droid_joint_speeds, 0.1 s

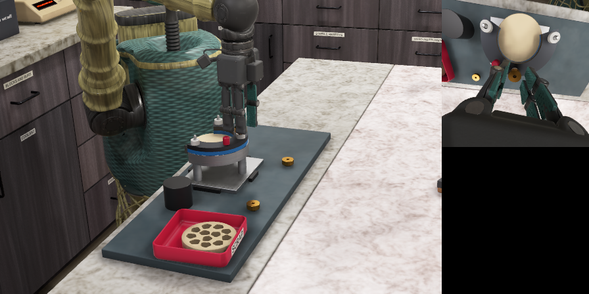R joints 152 7 29 74 161 84 167, 782 -66 1166, 0 0 -100, -62 78 0, 32. Torso joints 430. Camera 2058 -535 1700, -87 29 -40, 34 94 -5

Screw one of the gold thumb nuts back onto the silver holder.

[-0.25, 0.39, 0.71, 0.06, -0.70, 0.14, -1.47, 0.71, 0.012]
